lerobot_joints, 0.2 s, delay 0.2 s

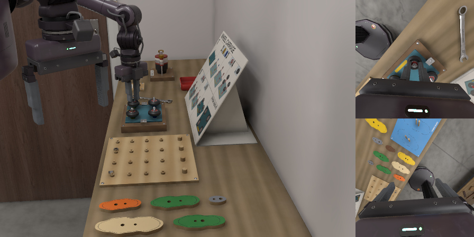R joints 157 54 -140 128 -77 33 -161, 373 -260 312, 0 0 -100, -74 -68 0, 110. L joints 22 88 -42 103 -71 -7 59, 359 462 63, 0 0 -100, 70 71 0, 19. Torso joints 829. Base. Camera 589 -913 571, -5 92 -39, 100 4 -2
{"right_j1.pos": 157.4, "right_j2.pos": 54.0, "right_j3.pos": -139.9, "right_j4.pos": 128.1, "right_j5.pos": -77.3, "right_j6.pos": 32.7, "right_j7.pos": -161.3, "right_grip.pos": 100, "left_j1.pos": 22.2, "left_j2.pos": 87.5, "left_j3.pos": -42.2, "left_j4.pos": 103.3, "left_j5.pos": -70.9, "left_j6.pos": -6.9, "left_j7.pos": 58.9, "left_grip.pos": 18, "t1.pos": 828.5, "forward.pos": 0.0, "left.pos": 0.0, "turn_left.pos": 0.0}

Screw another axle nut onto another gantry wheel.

{"right_j1.pos": 157.4, "right_j2.pos": 54.0, "right_j3.pos": -139.9, "right_j4.pos": 128.1, "right_j5.pos": -77.3, "right_j6.pos": 32.7, "right_j7.pos": -161.3, "right_grip.pos": 100, "left_j1.pos": 21.0, "left_j2.pos": 87.2, "left_j3.pos": -40.7, "left_j4.pos": 103.2, "left_j5.pos": -71.3, "left_j6.pos": -7.0, "left_j7.pos": 108.4, "left_grip.pos": 18, "t1.pos": 828.5, "forward.pos": -0.2, "left.pos": 0.1, "turn_left.pos": 0.0}
